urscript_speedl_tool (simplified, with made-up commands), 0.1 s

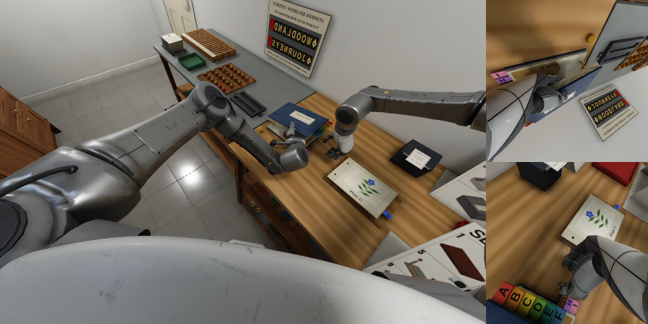R 377 564 444, -19 85 49, 60 49 -63, 33, tips 15 26 134, 25 76 136, 6 76 135, -11 76 131. L 229 489 536, 24 -40 88, -15 -91 -38, 29, tips 26 -87 117, 33 -128 125, 6 -136 133, -20 -127 128. Base. Head 9 57. Camera 1511, 0 84 54, 100 0 0

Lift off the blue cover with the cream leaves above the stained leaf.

right: speedl(in_tool([0.000, 0.000, 0.000, 0.00, 0.00, 0.00]), a=5)
right: rq_move(173)
right: set_thumb([0.000, 0.000, 0.000])
right: set_index([0.000, 0.000, 0.000])
right: set_middle([0.000, 0.000, 0.000])
right: set_ring([0.000, 0.000, 0.000])
left: speedl(in_tool([0.000, 0.000, 0.000, 0.00, 0.00, 0.00]), a=5)
left: rq_move(219)
left: set_thumb([0.000, 0.000, 0.000])
left: set_index([0.000, 0.000, 0.000])
left: set_middle([0.000, 0.000, 0.000])
left: set_ring([0.000, 0.000, 0.000])
set_base([0.000, 0.000, 0.00])
set_head([0.00, 0.00])
